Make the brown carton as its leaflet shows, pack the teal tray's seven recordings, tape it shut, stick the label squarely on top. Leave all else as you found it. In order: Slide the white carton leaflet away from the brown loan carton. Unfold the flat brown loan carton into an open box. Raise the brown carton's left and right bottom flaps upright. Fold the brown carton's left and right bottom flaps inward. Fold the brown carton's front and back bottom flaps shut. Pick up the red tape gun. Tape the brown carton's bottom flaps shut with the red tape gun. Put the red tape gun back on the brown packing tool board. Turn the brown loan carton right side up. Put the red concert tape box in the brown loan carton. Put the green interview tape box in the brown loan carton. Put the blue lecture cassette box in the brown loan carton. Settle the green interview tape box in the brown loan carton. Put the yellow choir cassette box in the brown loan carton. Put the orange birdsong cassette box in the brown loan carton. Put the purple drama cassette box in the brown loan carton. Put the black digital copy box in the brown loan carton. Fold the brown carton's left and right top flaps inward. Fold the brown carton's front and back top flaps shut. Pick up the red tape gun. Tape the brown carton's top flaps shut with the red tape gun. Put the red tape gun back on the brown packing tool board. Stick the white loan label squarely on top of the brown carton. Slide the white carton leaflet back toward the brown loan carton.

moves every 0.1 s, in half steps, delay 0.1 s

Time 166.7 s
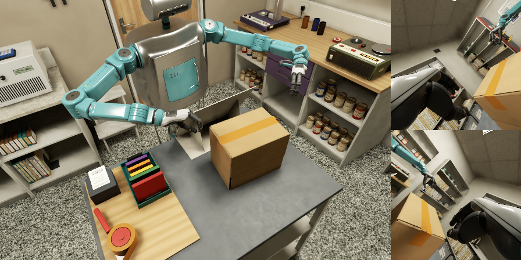C544 R491663419561579497579439496008t515535624i521558625m504558625e374642442 L598666472481577439523564573043t515482625i521424625m504424625e580655578

hold
hold
hold
hold
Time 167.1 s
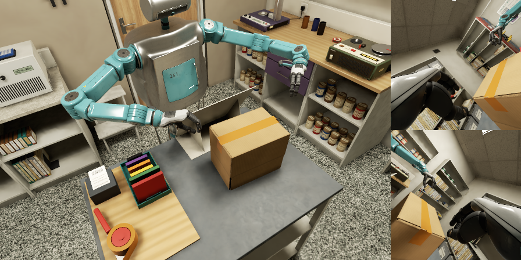C544 R490663418561579497579438496008t515535624i521558625m504558625e374642442 L597666471481577439523564573043t515482625i521424625m504424625e579655578

hold
hold
hold
R502506501 L500508500
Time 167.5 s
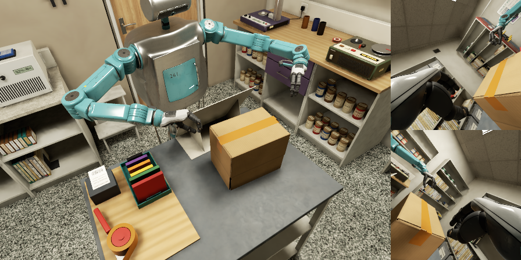C544 R490663419561579497579439496008t515535624i521558625m504558625e374642442 L597666471481577439523564573043t515482625i521424625m504424625e580655578

R507542504 L493542498
R512582507 L486580496
R517604507 L484602496
R517606507 L484606496
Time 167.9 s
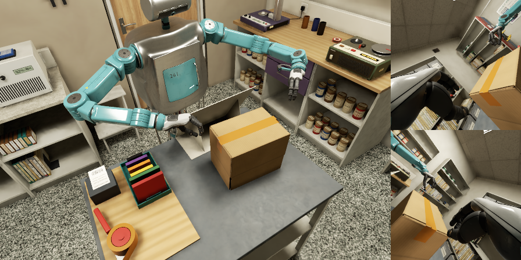C544 R492671420561579497579439496008t515535624i521558625m504558625e375646442 L596674471481577439523564573043t515482625i521424625m504424625e578659578

R517604509 L484606496e479546494
R517604509 L482604495e478544490
R522602510 L477604492500498500500e474546485
R527602513 L471602488e469548480
